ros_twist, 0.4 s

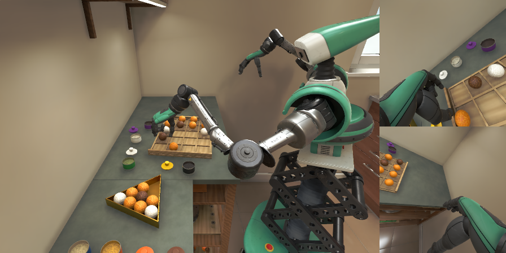R 421 -209 251, 0 0 -100, 100 0 0, 96, tips 15 -12 123, 21 106 124, 4 106 125, -13 107 122, -28 104 102. L 586 384 95, 3 2 -100, -86 -51 -3, 33, tips 15 -14 124, 15 -80 125, 7 -44 74, -9 -40 66, -22 -39 59. Camera 70 963 544, 48 -74 -47, -84 -54 -1

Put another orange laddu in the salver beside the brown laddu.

right_twist: {linear: {x: 0.000, y: 0.000, z: 0.000}, angular: {x: 0.00, y: 0.00, z: 0.00}}
right_gripper: {position: 0.096}
right_thumb: {thumb_x: 0.000, thumb_y: 0.000, thumb_z: 0.000}
right_index: {index_x: 0.000, index_y: 0.000, index_z: 0.000}
right_middle: {middle_x: 0.000, middle_y: 0.000, middle_z: 0.000}
right_ring: {ring_x: 0.000, ring_y: 0.000, ring_z: 0.000}
right_little: {little_x: 0.000, little_y: 0.000, little_z: 0.000}
left_twist: {linear: {x: 0.122, y: -0.188, z: -0.004}, angular: {x: -0.02, y: 0.00, z: -0.12}}
left_gripper: {position: 0.033}
left_thumb: {thumb_x: 0.000, thumb_y: 0.000, thumb_z: 0.000}
left_index: {index_x: 0.000, index_y: 0.000, index_z: 0.000}
left_middle: {middle_x: 0.000, middle_y: 0.000, middle_z: 0.000}
left_ring: {ring_x: 0.000, ring_y: 0.000, ring_z: 0.000}
left_little: {little_x: 0.000, little_y: 0.000, little_z: 0.000}
